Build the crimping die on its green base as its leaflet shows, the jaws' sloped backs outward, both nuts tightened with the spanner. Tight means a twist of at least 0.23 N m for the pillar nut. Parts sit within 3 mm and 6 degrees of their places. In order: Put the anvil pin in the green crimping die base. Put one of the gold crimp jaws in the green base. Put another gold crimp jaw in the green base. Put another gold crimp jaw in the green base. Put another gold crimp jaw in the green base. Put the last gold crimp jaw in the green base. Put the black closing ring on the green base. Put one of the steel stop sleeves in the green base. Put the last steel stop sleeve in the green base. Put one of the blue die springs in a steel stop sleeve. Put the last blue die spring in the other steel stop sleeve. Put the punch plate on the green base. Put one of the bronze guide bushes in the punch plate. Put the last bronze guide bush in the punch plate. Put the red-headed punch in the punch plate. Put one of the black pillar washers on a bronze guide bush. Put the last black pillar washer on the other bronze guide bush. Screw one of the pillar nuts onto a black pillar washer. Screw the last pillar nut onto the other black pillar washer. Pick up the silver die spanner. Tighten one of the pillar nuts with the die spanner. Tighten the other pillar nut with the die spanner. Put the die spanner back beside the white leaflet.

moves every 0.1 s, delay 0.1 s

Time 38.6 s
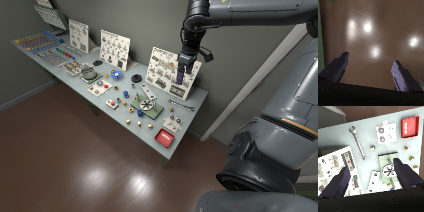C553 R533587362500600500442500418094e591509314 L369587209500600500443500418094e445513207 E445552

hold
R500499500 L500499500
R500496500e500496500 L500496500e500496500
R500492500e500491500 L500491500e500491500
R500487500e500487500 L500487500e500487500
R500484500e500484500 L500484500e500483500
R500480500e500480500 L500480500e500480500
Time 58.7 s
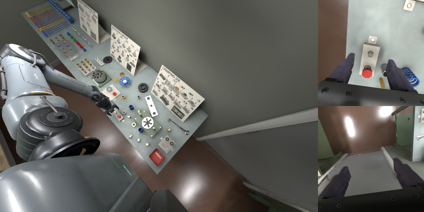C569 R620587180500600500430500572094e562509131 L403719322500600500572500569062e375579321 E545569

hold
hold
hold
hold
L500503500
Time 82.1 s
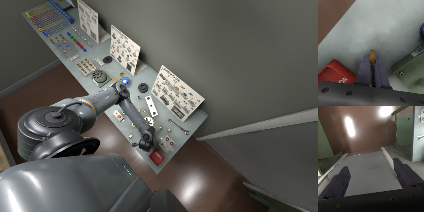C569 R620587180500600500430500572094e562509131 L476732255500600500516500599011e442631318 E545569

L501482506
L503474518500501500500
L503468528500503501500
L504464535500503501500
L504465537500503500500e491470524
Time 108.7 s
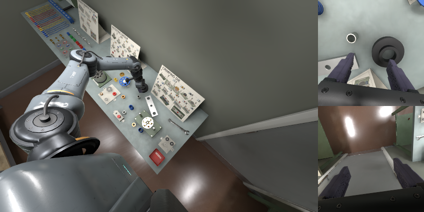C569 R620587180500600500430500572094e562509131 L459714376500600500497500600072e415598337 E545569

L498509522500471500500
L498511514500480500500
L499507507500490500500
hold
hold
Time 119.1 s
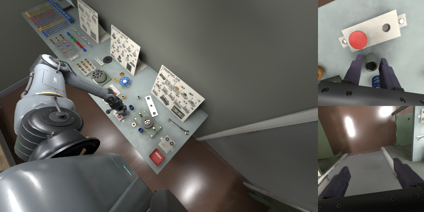C569 R620587180500600500430500572094e562509131 L421731322500600500475500597038e386594326 E545569

hold
hold
hold
L501498500
L502491499500501500500
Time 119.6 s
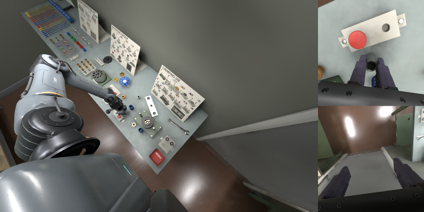C569 R620587180500600500430500572094e562509131 L421731322500600500475500597024e386594326 E545569

L506482498500503500500
L518474496500507500500
L531469493500512500500
L538467491500514500500
L539466491500515500500
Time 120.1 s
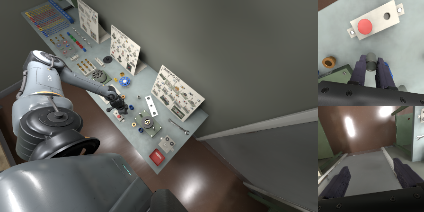C569 R620587180500600500430500572094e562509131 L429720320500600500486500599024e384589326 E545569

L539467491500516500500
L540468490500516500500
L540468490500515501500
L537471492500514501500
L529484494500511500500
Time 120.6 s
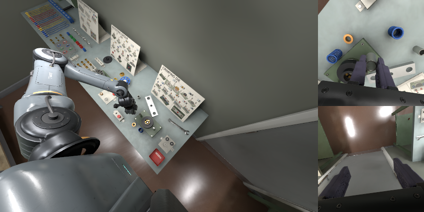C569 R620587180500600500430500572094e562509131 L451701315500600500516499599024e390590330 E545569

L518496495499507500500
L508501497
L503501499500501500500
hold
hold
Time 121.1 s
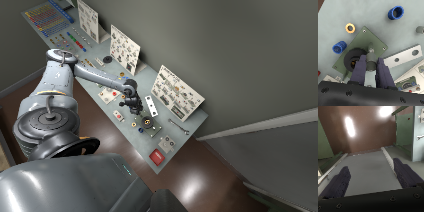C569 R620587180500600500430500572094e562509131 L460697313500600500527500596024e397593333 E545569

L499506500
L500513501
L500519500e505505501
L500521500
L500517501
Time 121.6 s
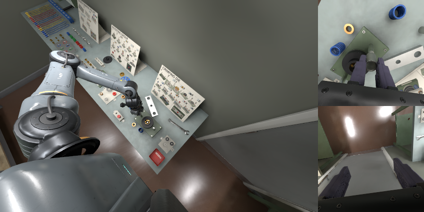C569 R620587180500600500430500572094e562509131 L459703313500600500527500596024e398595333 E545569

L500513500
L500518500
L500526500
L500531500
L500530500
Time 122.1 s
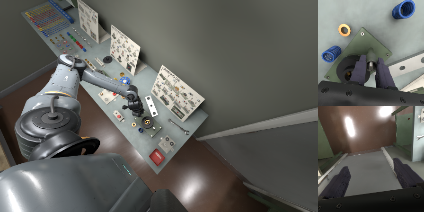C569 R620587180500600500430500572094e562509131 L460714313500600500527500596024e401600332 E545569

L500523500
L500514500
hold
L500501500
hold
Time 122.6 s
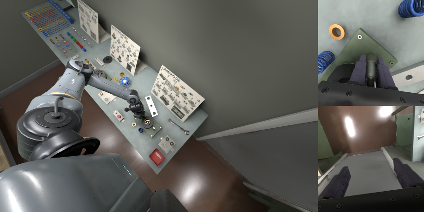C569 R620587180500600500430500572094e562509131 L460725313500600500527500596024e404606331 E545569

hold
L500500500500500500510
L500500500500500500509
hold
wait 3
L500496500
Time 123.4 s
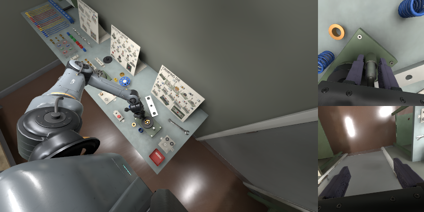C569 R620587180500600500430500572094e562509131 L460725313500600500527500596033e404606331 E545569

L500488500
L500477500
L499467500
L499462505
L497462514
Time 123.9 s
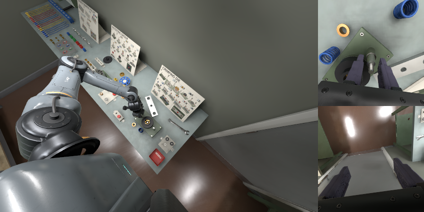C569 R620587180500600500430500572094e562509131 L459713313500600500527500596033e401601332 E545569

L495472526500500500503
L492491538e493483502
L491507545e498491502
L491513548
L490516546
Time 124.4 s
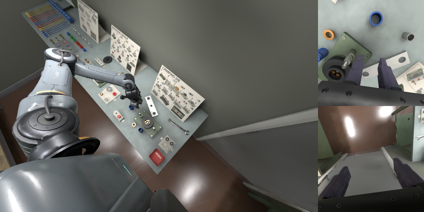C569 R620587180500600500430500572094e562509131 L456706332500600500527500596036e396592333 E545569

L491517546
L491517544
L491516543
L493516535
L495514522
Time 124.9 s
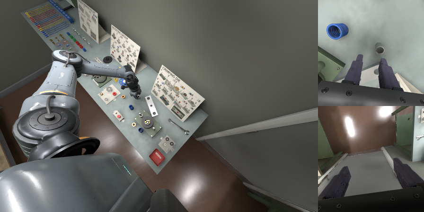C569 R620587180500600500430500572094e562509131 L451715356500600500527500596036e400595334 E545569

L498510511
L499505504
hold
hold
hold
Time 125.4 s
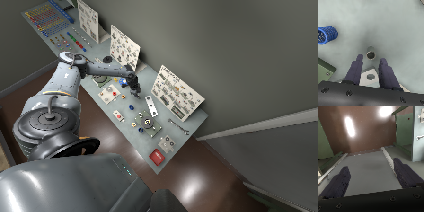C569 R620587180500600500430500572094e562509131 L450719360500600500527500596036e403598334 E545569

L500508500
L500516500
L501520499
L501520500
L501517500
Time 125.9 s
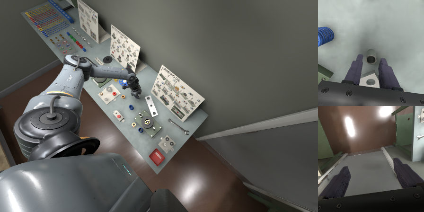C569 R620587180500600500430500572094e562509131 L451726360500600500527500596036e406601334 E545569

L500513500
L500508500
L500503500
hold
hold
L500500501500500500464
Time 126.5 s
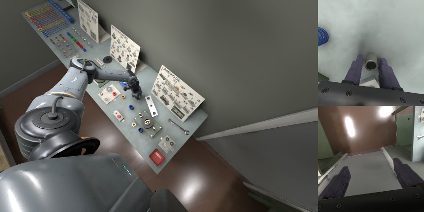C569 R620587180500600500430500572094e562509131 L451731360500600500527500596036e409605333 E545569

hold
L500500500
hold
hold
hold
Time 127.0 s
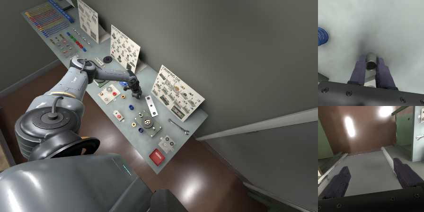C569 R620587180500600500430500572094e562509131 L451731360500600500527500596024e409605333 E545569

L500499499
L502491497500501500500
L504483492500503500500
L511479478500509500500
L519479463500515500500e493487503
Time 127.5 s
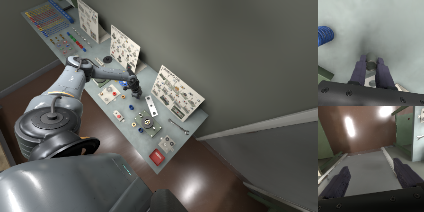C569 R620587180500600500430500572094e562509131 L452726358500600501531499595023e407603333 E545569

L523480455500518500500e497489503
L523480454499518500500
L522480454499518501500
L523481454500518500500
L524481454500518500500
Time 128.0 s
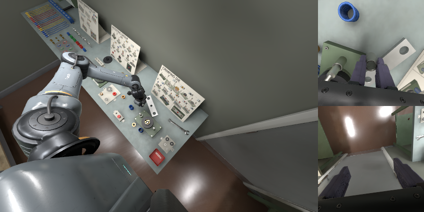C569 R620587180500600500430500572094e562509131 L464714333500600500561500579023e405598335 E545569

L523481453499519500500
L524480454499519500500
L523480454500518500500e528506505
L524481454500518500500
L523481454500518501500
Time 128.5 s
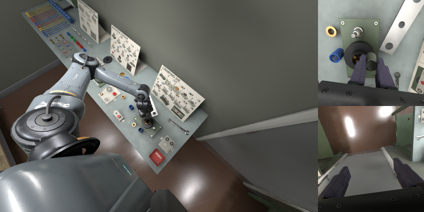C569 R620587180500600500430500572094e562509131 L476703307501600500585499553023e415601336 E545569

L523481454500518501500
L522484457500517500500e551502502
L516494468500513500500e546495502
L509503481500508500500e531495500
L503504491e515498499
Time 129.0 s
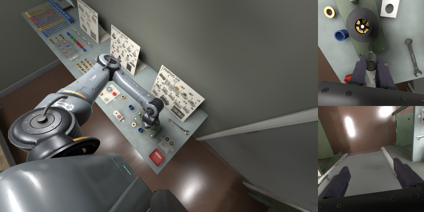C569 R620587180500600500430500572094e562509131 L487697285500600501597500526023e439604337 E545569

L502501498
L500500500
hold
L500501500
L500506500
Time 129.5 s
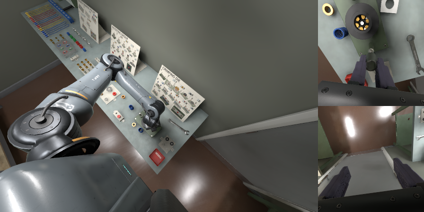C569 R620587180500600500430500572094e562509131 L487697284500600500597499525023e442603337 E545569

L500513499
L500518499
L501520500
L500517500
L500514500
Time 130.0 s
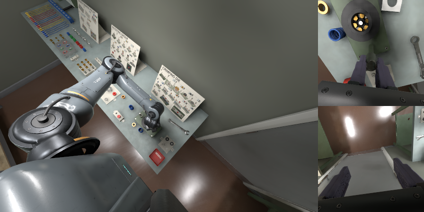C569 R620587180500600500430500572094e562509131 L487706284500600500597500525023e442607335 E545569

L500519500
L500526500
L500530499
L500530499
L500523500
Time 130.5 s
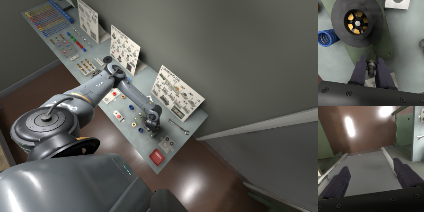C569 R620587180500600500430500572094e562509131 L487719284500600500597500525023e441613332 E545569

L500514500e504503497
L500506500e504500499
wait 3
L500501499500500500510
hold
hold
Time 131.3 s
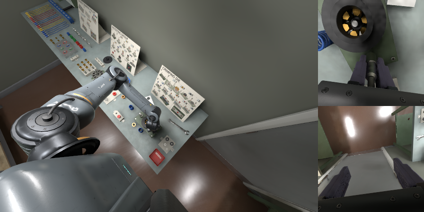C569 R620587180500600500430500572094e562509131 L487724284500600500597499525023e442615331 E545569

hold
hold
hold
L500495501
L500486500
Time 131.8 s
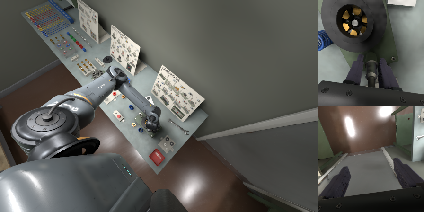C569 R620587180500600500430500572094e562509131 L487725284500600500597500525033e442615330 E545569

L500475500
L500464500
L494460501500505501505
L483464500500514501500
L470477499500524500512
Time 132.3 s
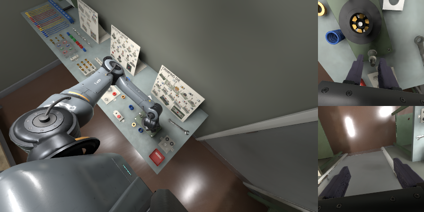C569 R620587180500600500430500572094e562509131 L486708284500600500598500519033e441609334 E545569

L459496498500532500500e470488506
L455512498500536501500e467493502
L456521498500535501500e465497499
L464523498500528500500
L477521498500518500500
